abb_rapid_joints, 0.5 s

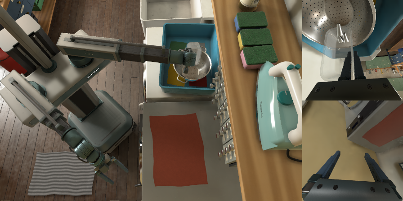R joints -4 16 59 0 -49 16, 681 -121 203, 65 5 -76, 14 97 18, 80. L joints 34 105 105 -43 -94 95, 450 640 209, -44 52 -73, -76 -65 0, 7. Torso joints 744. Camera 875 -4 1273, -31 24 -92, 71 70 -6
T_ROB_R: MoveAbsJ [-4.4,16.5,59.3,0.0,-49.1,16.3], vmax, fine, tool0;
T_ROB_R: g_MoveTo 80.0;
T_ROB_L: MoveAbsJ [34.4,105.4,105.5,-43.0,-94.1,94.7], vmax, fine, tool0;
T_ROB_L: g_MoveTo 6.7;
Set_torso [743.8];

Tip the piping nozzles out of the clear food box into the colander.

T_ROB_L: MoveAbsJ [30.5,100.6,100.5,-55.9,-94.0,91.3], vmax, fine, tool0;
T_ROB_L: g_MoveTo 4.1;
